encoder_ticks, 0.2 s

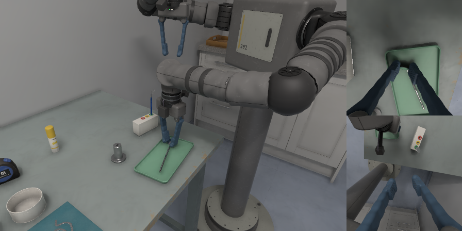R joints 96 35 -70 119 -125 137 -11, 400 -115 300, 0 0 -100, 72 -70 0, 36. L joints 77 21 -94 98 -134 100 -117, 484 29 21, 0 0 -100, -28 96 0, 20. Camera 807 587 491, -45 -75 -49, -87 50 3
3143,2449,1247,3398,620,3607,1926,36,2928,2288,979,3159,523,3189,720,20

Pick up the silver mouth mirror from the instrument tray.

3143,2448,1247,3398,620,3607,1926,36,2936,2293,981,3156,531,3192,709,0
